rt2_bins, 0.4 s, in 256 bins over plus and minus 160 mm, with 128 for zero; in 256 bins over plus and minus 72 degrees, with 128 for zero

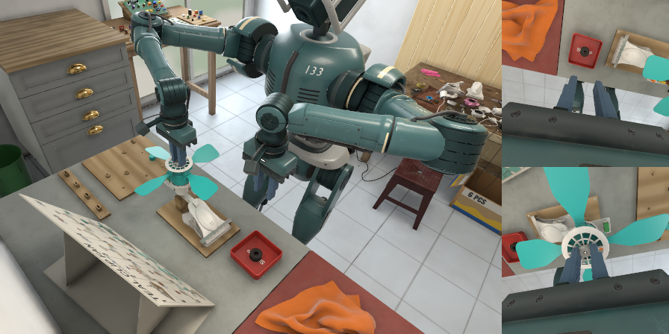R 425 -126 1012, 0 1 -100, 2 -100 -1, 17. L 389 151 1075, 0 0 -100, 2 -100 0, 28. Base. Camera 821 459 1615, -58 -47 -67, -68 73 7

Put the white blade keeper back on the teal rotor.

0 128 128 120 128 128 128 255 128 128 128 128 128 128 190 128 128 128
